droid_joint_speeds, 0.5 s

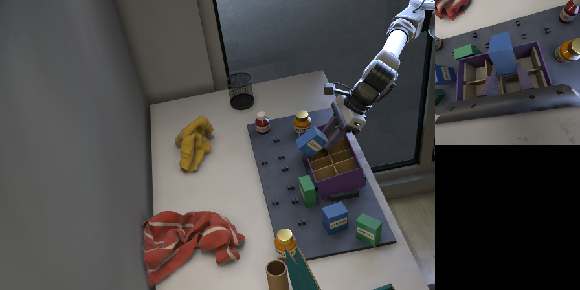R joints 92 93 -84 130 -116 72 60, 697 -210 107, 58 -19 -79, -31 -95 1, 37. Torso joints 562. Base. Camera 1277 730 1094, -21 -73 -65, -90 41 -16

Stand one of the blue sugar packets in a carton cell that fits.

[0.02, 0.01, 0.03, 0.02, 0.03, 0.02, 0.00, 0.69, 0.000, 0.000, 0.000, 0.000]
